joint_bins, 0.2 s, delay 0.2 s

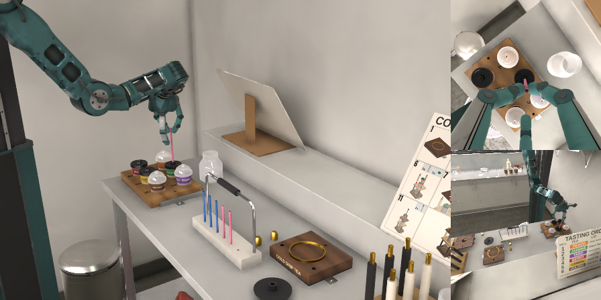R joints -77 28 72 51 -94 77, 82 514 194, -14 31 -94, 99 2 -14, 35, tips 0 -10 153, 10 6 154, -48 28 152. Torso joints 839. Base. Camera 1189 -642 736, -57 74 -36, 80 60 -3

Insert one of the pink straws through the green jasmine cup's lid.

128 128 125 128 130 126 35 128 128 128 128 128 128 128 128 128 128 128 128 128
